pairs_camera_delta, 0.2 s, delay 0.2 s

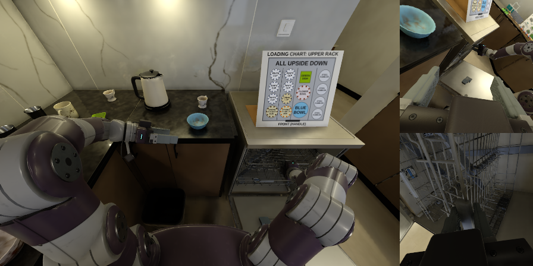R 521 196 830, 20 -13 97, 0 -99 -13, 26. L -115 11 516, 86 10 51, 47 24 -85, 94. Base. Head 0 43. Camera 1359, 0 -73 -68

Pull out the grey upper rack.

R: position x=-1 y=+63 z=-68 rotation rx=-0.1 ry=-0.1 rz=+0.6 grip=-26 | L: position x=-1 y=+0 z=-1 rotation rx=+0.1 ry=+0.0 rz=-0.1 | base forward=+0 left=+0 turn_left=+0.0
